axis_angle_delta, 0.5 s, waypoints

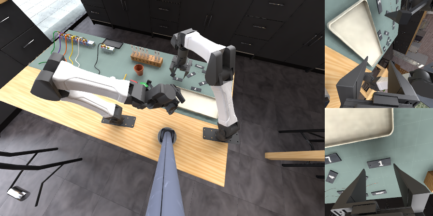R 414 -19 39, 8 -3 -100, 17 99 -2, 75. L 211 -8 143, 50 -64 -58, 37 -45 81, 56. Camera -101 9 622, 41 6 -91, 16 -99 0

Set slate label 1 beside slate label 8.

right position: 0.2 0.1 -2.7; rotation: 0.74 0.42 0.52 0.4
left position: 0.0 0.0 0.0; rotation: 0.18 -0.73 -0.66 1.6
